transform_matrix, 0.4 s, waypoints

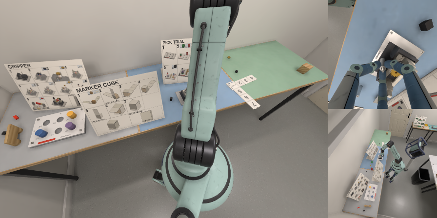R 71 -409 64, 0 1 -100, 70 -71 -1, 11, tips 0 -12 146, 11 7 146, -12 8 146. Base. Head -63 57. Camera 5 148 708, 25 -48 -84, -89 -46 0
matrix: 0.713 0.701 -0.004 0.071 0.701 -0.713 0.009 -0.409 0.004 -0.009 -1.000 0.064; gripper: 0.011; thumb: 0.000 -0.012 0.146; index: 0.011 0.007 0.146; middle: -0.012 0.008 0.146
base: 0.000 0.000 0.000
head: -1.098 1.000

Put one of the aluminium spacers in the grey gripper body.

matrix: 0.710 0.704 0.000 0.072 0.704 -0.710 0.003 -0.409 0.002 -0.002 -1.000 0.064; thumb: 0.000 -0.013 0.146; index: 0.012 0.007 0.147; middle: -0.013 0.009 0.146
base: -0.001 0.000 0.000
head: -1.096 1.000
